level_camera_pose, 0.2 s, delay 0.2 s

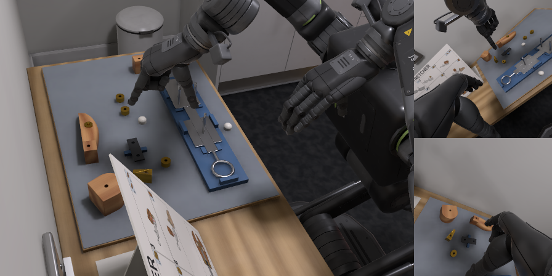R -35 539 639, 0 100 0, -100 0 -3, 71, tips 15 -12 123, 15 104 124, 6 44 74, -10 40 66, -21 39 60. L 239 509 596, 0 100 0, 95 0 30, 96, tips 15 12 123, 21 -106 124, 4 -106 125, -13 -107 122, -28 -104 102. Camera 718, 6 70 71, 100 -9 0
R491635410500600500400500497071t500500500i500500500m500500500r500500500l500500500 L560627399500600500595500530096t500500500i500500500m500500500r500500500l500500500

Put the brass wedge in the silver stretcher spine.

R488644405500600500400500497052t500513501i500487501l500500501
